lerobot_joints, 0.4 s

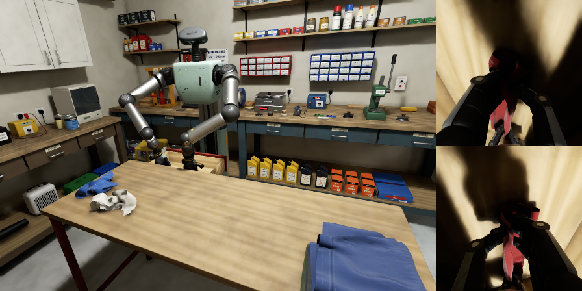R joints 69 27 -119 90 -51 -5 -30, 382 -125 732, -21 12 -97, -98 -3 20, 1, tips 0 -9 145, 23 2 145, 0 9 149, -23 1 146. L joints 59 24 -101 86 -63 -12 -33, 384 74 737, -21 -14 -97, 98 -2 -21, 1, tips 0 8 146, 23 -1 146, 0 -11 150, -23 -2 146. Torso joints 822. Base. Camera 1466 802 1463, -84 -40 -37, -41 91 -5
{"right_j1.pos": 69.5, "right_j2.pos": 27.4, "right_j3.pos": -118.9, "right_j4.pos": 90.3, "right_j5.pos": -50.8, "right_j6.pos": -4.6, "right_j7.pos": -29.9, "right_grip.pos": 1, "right_thumb_x.pos": 0.0, "right_thumb_y.pos": -9.4, "right_thumb_z.pos": 145.5, "right_index_x.pos": 23.0, "right_index_y.pos": 2.3, "right_index_z.pos": 145.3, "right_middle_x.pos": 0.0, "right_middle_y.pos": 9.0, "right_middle_z.pos": 149.0, "right_ring_x.pos": -23.0, "right_ring_y.pos": 1.4, "right_ring_z.pos": 146.4, "left_j1.pos": 59.2, "left_j2.pos": 24.3, "left_j3.pos": -101.3, "left_j4.pos": 85.6, "left_j5.pos": -62.7, "left_j6.pos": -11.5, "left_j7.pos": -32.8, "left_grip.pos": 1, "left_thumb_x.pos": 0.0, "left_thumb_y.pos": 8.5, "left_thumb_z.pos": 145.6, "left_index_x.pos": 23.0, "left_index_y.pos": -1.2, "left_index_z.pos": 145.8, "left_middle_x.pos": 0.0, "left_middle_y.pos": -10.7, "left_middle_z.pos": 149.5, "left_ring_x.pos": -23.0, "left_ring_y.pos": -1.9, "left_ring_z.pos": 146.4, "t1.pos": 821.7, "forward.pos": 0.0, "left.pos": 0.0, "turn_left.pos": 0.0}

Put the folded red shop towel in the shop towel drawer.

{"right_j1.pos": 69.4, "right_j2.pos": 27.6, "right_j3.pos": -118.9, "right_j4.pos": 90.8, "right_j5.pos": -50.3, "right_j6.pos": -5.9, "right_j7.pos": -29.6, "right_grip.pos": 0, "right_thumb_x.pos": 0.0, "right_thumb_y.pos": 0.6, "right_thumb_z.pos": 140.5, "right_index_x.pos": 23.0, "right_index_y.pos": 1.3, "right_index_z.pos": 144.3, "right_middle_x.pos": 0.0, "right_middle_y.pos": -1.0, "right_middle_z.pos": 144.0, "right_ring_x.pos": -23.0, "right_ring_y.pos": -1.6, "right_ring_z.pos": 144.4, "left_j1.pos": 59.2, "left_j2.pos": 24.5, "left_j3.pos": -101.5, "left_j4.pos": 86.3, "left_j5.pos": -61.8, "left_j6.pos": -13.1, "left_j7.pos": -32.8, "left_grip.pos": 0, "left_thumb_x.pos": 0.0, "left_thumb_y.pos": -1.5, "left_thumb_z.pos": 140.6, "left_index_x.pos": 23.0, "left_index_y.pos": 0.8, "left_index_z.pos": 144.8, "left_middle_x.pos": 0.0, "left_middle_y.pos": 1.3, "left_middle_z.pos": 144.5, "left_ring_x.pos": -23.0, "left_ring_y.pos": 1.1, "left_ring_z.pos": 144.4, "t1.pos": 821.6, "forward.pos": 0.0, "left.pos": 0.0, "turn_left.pos": 0.0}
